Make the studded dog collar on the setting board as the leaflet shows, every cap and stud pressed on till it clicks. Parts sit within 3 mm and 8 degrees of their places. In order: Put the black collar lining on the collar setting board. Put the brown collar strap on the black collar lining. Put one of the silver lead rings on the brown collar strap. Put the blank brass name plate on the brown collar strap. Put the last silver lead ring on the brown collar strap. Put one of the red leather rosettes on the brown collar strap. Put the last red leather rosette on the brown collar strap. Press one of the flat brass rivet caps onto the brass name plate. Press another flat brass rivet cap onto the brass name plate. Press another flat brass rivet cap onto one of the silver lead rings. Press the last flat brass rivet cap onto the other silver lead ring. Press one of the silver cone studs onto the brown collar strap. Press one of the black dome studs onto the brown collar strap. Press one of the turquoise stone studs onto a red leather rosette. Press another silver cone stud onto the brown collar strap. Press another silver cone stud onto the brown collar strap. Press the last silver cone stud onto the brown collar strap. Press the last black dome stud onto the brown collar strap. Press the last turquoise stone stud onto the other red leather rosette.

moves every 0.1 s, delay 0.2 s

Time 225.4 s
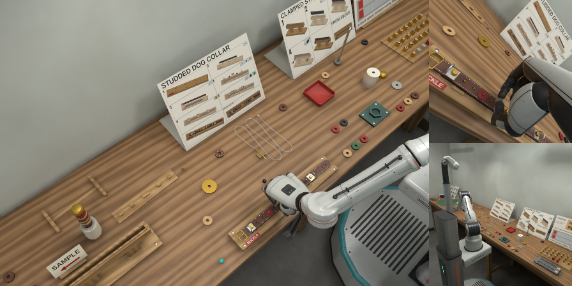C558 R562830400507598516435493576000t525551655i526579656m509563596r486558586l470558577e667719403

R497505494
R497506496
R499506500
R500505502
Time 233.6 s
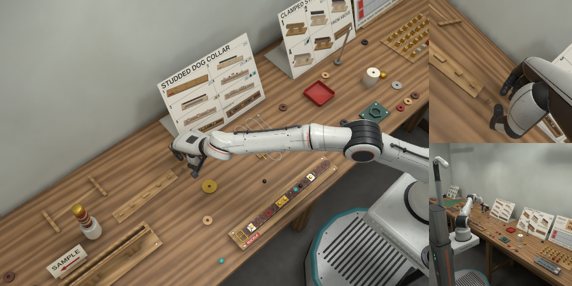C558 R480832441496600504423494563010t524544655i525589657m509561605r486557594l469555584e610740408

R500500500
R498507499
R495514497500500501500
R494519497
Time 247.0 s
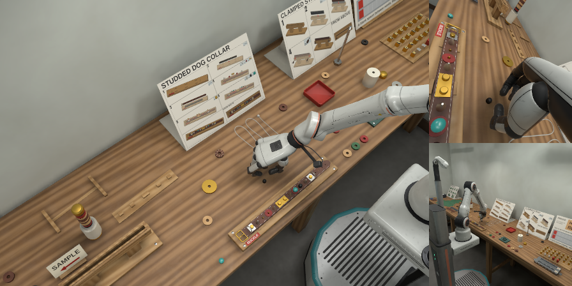C558 R553835431493600499402493481009t524545654i525589657m509561605r486557594l469556585e654698414

R500512490499500500500
R500511494
R501511497
R501509499
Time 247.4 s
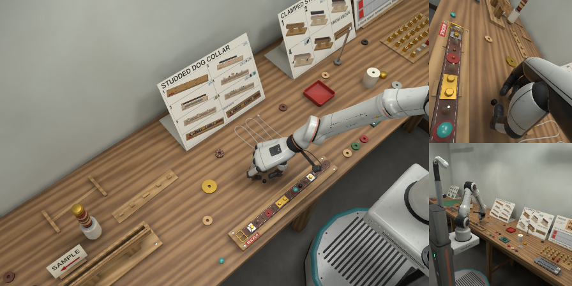C558 R553839428493600498402493482009t524545654i525589657m509561605r486557594l469556585e650699414

R501505500
hold
hold
R501498500t500501501i500497500
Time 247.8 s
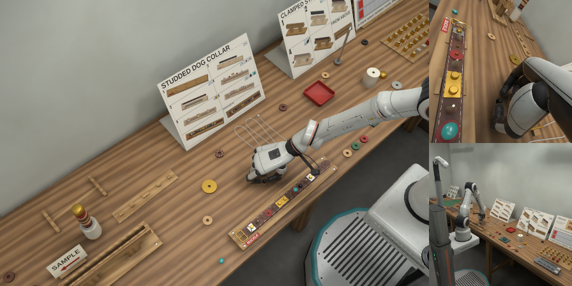C558 R552842427493600498402493482009t524545654i525589657m509561605r486557594l469556585e649700415

R501497500t501503501i501495500
Ri501494499
Rt500504500i501494500
Rt500503500i501495500
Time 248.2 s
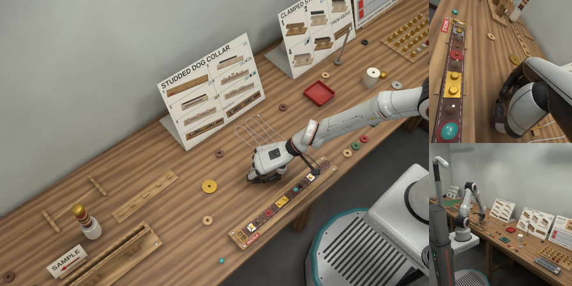C558 R552842427493600498402493482006t524547655i525585657m509561605r486557594l469556585e649700415

Rt500503500i501495500
Rt500504500i500498500
Rt500501499i500498499r500501499
Rt500503498i500496498m500500497r500501497l501500497
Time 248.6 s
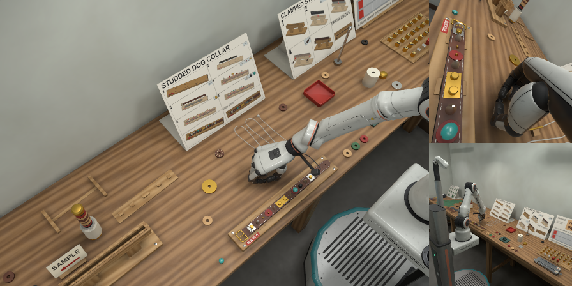C558 R552842427493600498402493482000t525550655i526580657m509562605r486557594l469556585e649700415

Rt501504496i501494496m500499495r500500496l501501496
Rt501505497i501495497r500500496
Rt501507497i501494497m500500495r500500496l501501496
R501497500i501494498m500500495r500500496
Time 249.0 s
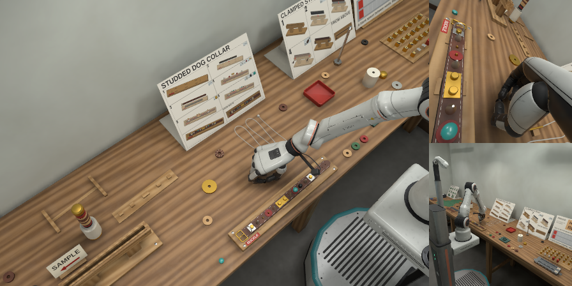C558 R552842427493600498402493482000t525550654i526579656m509561601r486557590l470556581e649700415

R502490500m500500496r500500496l500501497
R502482500m500500496r499501496l500501497
R501477500m500500496r499501496l500501497
R501474500m500500496r500501496l500501497
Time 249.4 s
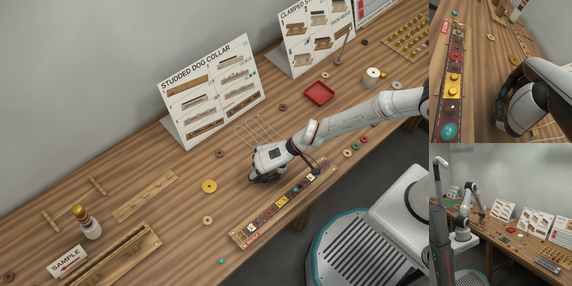C558 R553839427493600498402493482000t525550654i526579657m509561596r486557586l470558577e652699414

R501473499m500501497r500501497l500501497
R501473498500501500500
R501473497500504500500m500502498r499502498
R501473497500507500500
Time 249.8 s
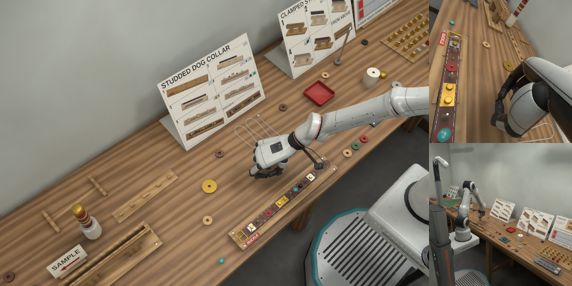C558 R553829427493600498402493482000t525550655i526579657m509562591r486558581l469559573e659695410

R501474497500508500500
R501476496500509500500
R501478495500510500500
R501479495500510500500
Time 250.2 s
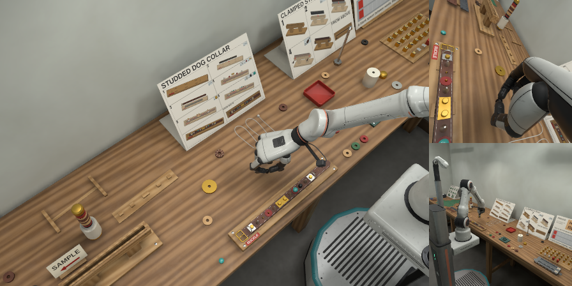C558 R552817426492600499401492492000t525550655i526579657m509563589r485560580l469559573e667692406

R501479494500509500500
R501482494499508500500
R501485494499508500500
R501486494500508500500
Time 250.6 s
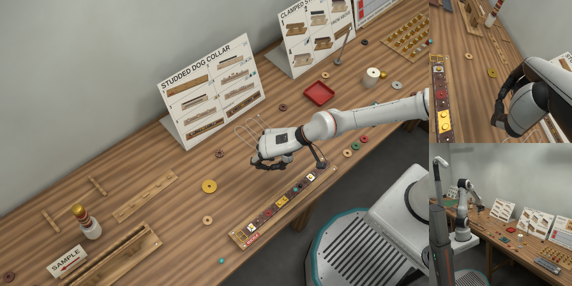C558 R552809423492600500401492507000t525550654i526579657m509563589r485560580l469559573e674690402

R500485493500508500500
R500484493500508499500
R501489491500508499500
R501496487500508500500
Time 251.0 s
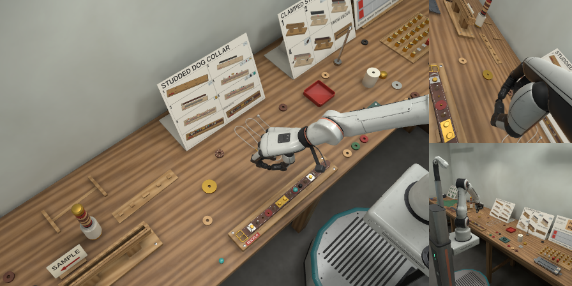C558 R552803420492600501402492519000t525550654i526579657m509563589r485560580l469559573e678689400

R500501484500508500500
R499502483500508500500
R500502483500508500500
R500502483500508500500
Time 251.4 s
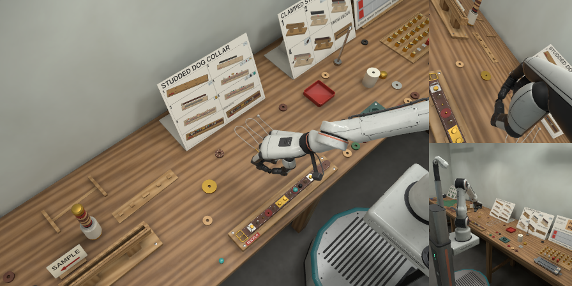C558 R552801415493600502405493531000t525550654i526579657m509563589r485560580l469559573e679689398

R500510481500510500500
R500519480499513500500
R500524480499514500500
R499528476500517500500
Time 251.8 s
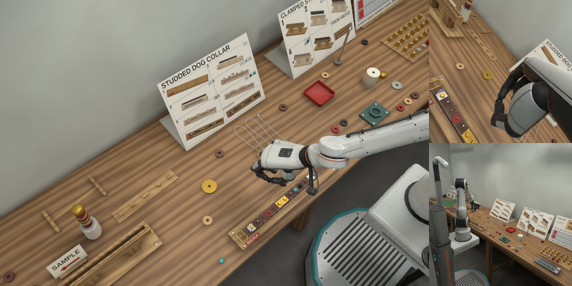C558 R552805407493600503411493544000t525550654i526579657m509563589r485560580l469559573e675689397

R499535470500520499500
R499536472500520499500
R499531478500517500500
R500526486500510500500
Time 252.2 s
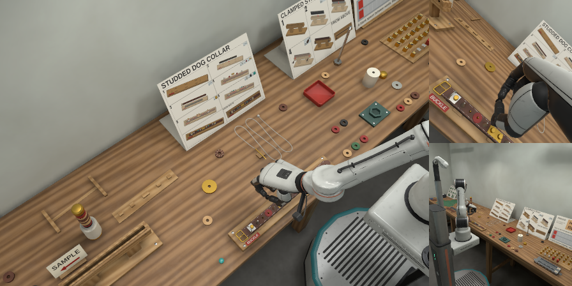C558 R551818396495600504426493567000t525550655i526579657m509563589r485560580l469559573e660694390

R501522493
R501513498499500500500
hold
R501499501
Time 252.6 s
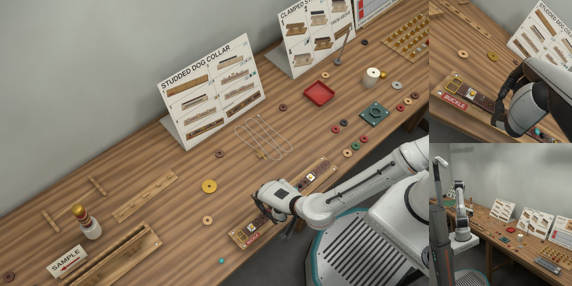C558 R551829390495600506435493576000t525550655i526579657m509563589r485560580l469559573e652697386

hold
hold
R500503499
R498508497
R498510497
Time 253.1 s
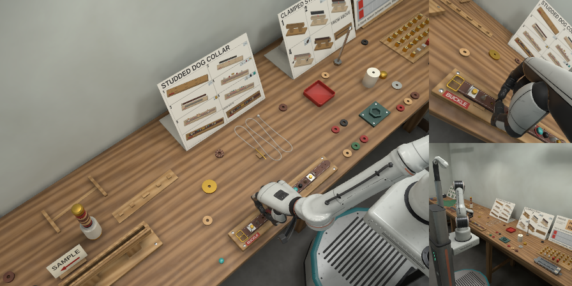C558 R551830390495600505435493576000t525550655i526579657m509563589r485560580l469559573e652698386

R499508500
R500505501
R500505501
hold
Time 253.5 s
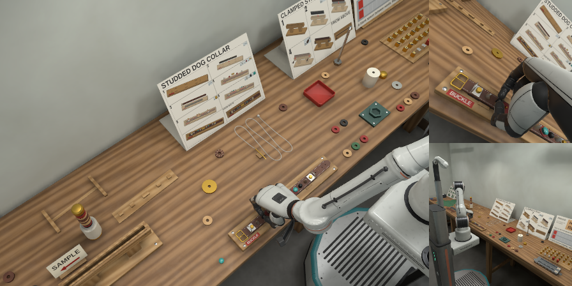C558 R550834390495600505435493576000t525550655i526579657m509563589r485560580l469559573e649699385

hold
R501500501
hold
Rr500501499
R501502501t501510496i502490495r500501500
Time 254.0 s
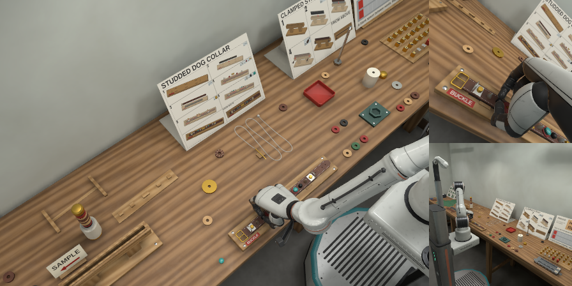C558 R549835390495600505435493576000t525550654i526579657m509563589r485560580l469559573e648700385

R501506501t501512495i502488493
R501509501
R501511501r500501499
R502511501t502513495
hold
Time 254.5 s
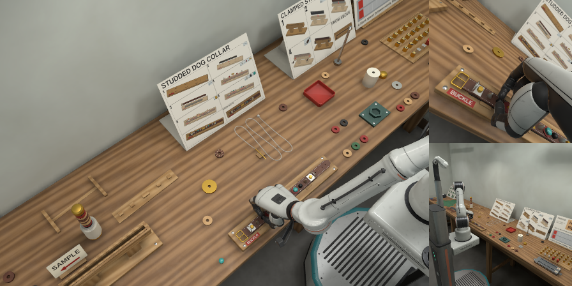C558 R549835390495600505435493575000t524549654i526578656m509563589r486560580l469559573e648700385

hold
R502507501t502512497i502490496
R502504501t501505498i501495498
R502503501t500499500i500500499
Ri500501500
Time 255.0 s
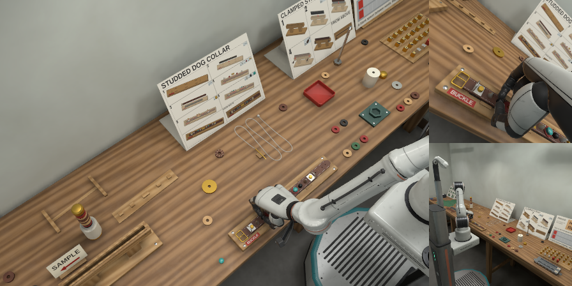C558 R549836390495600505435493575000t524550654i526579656m509563589r486561579l469559573e648700385

Rt500498500i500502500
Rt500497501i500503501
Rt500495501i499504500
Rt500493502i498508501m500499507r500498506l501497504
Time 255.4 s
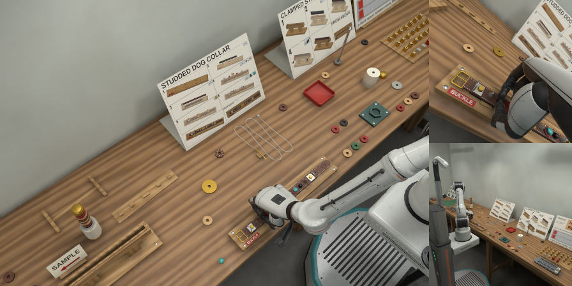C558 R549836390495600505435493575003t524548652i526581655m509563589r486561579l469559573e648700385

Rt500493502i498509501m500498510r500498505l501496505
R501495500t500493503i498508502m499498510r500497509l501498507
R501486500i499504501m499500508l500499504
R499479498t500498501i500499500m500501505r500499506l500500503
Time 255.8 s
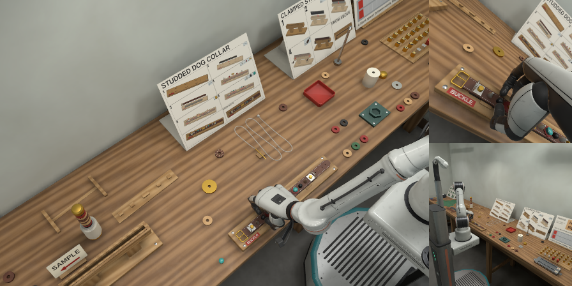C558 R549835390495600505435493576013t524542654i525591656m509561599r486558586l470556578e648700385

R496475495t500504500i500497500m500500503l501500502
R489479488500499500500m500500502r500500503l501500502
R481483480500497500500t500504500i500498500r500500502l501500503
R473490471501495500500
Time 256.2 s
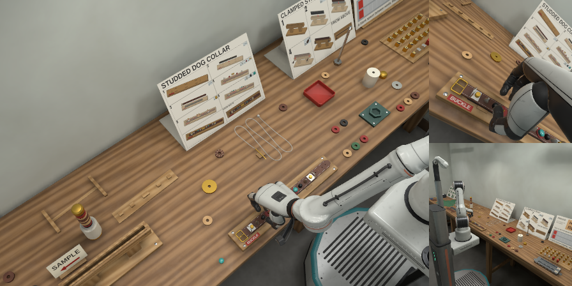C558 R547826387495600505435493575011t524543655i525590657m509561604r486557592l470555582e652698386

R467493465501495500500r500500501l500500502
R465497463500495500500
R464499463499494500500
R465502463499494501500
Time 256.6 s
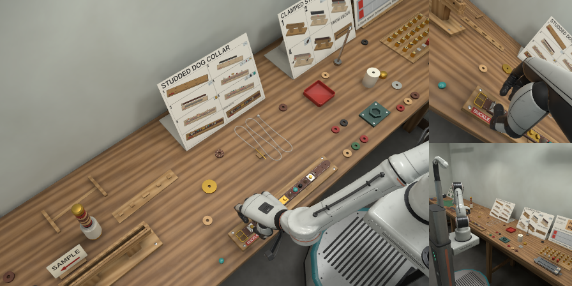C558 R533823373495600506429493570009t524545655i525589657m509561605r486557594l470555585e644703380

R465506464500494501500
R472513472500495501500
R481519481
R490521490
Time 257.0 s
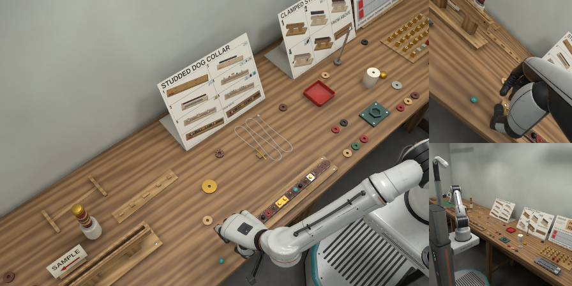C558 R518827358496600506424493564009t524545655i525589657m509561605r486557594l470555585e633714373

R496520496499499502500
R500513500
hold
hold
